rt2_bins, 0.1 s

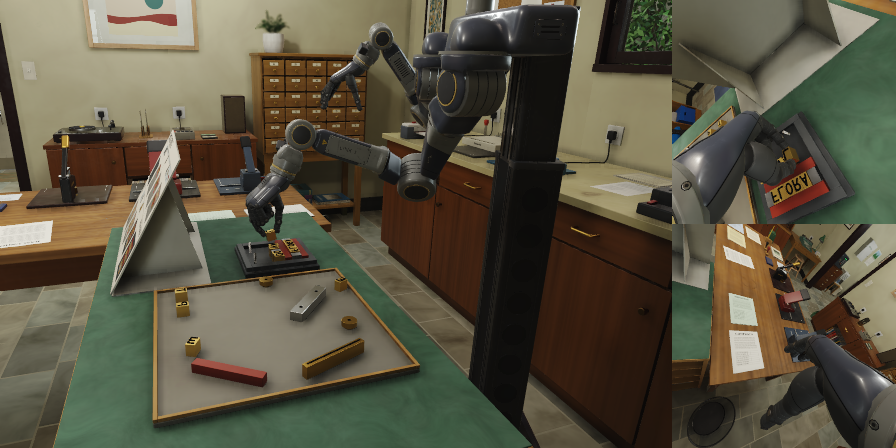R 340 -401 312, 0 0 -100, 97 -26 0, 96, tips 15 -12 123, 21 106 124, 4 106 125, -13 107 122, -28 104 102. L 492 86 66, -17 -6 -98, -92 -36 18, 8, tips 15 -30 124, 15 -62 125, 7 -45 63, -11 -43 56, -22 -42 51. Base. Camera 297 1156 446, 3 -95 -32, -100 -4 2

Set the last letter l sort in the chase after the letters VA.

0 128 128 128 128 128 128 0 128 128 128 128 128 128 128 128 128 128 128 128 128 128 128 128 128 123 130 129 128 255 128 128 128 128 128 128 128 128 128 128 128 128 128 128 128 128 128 128
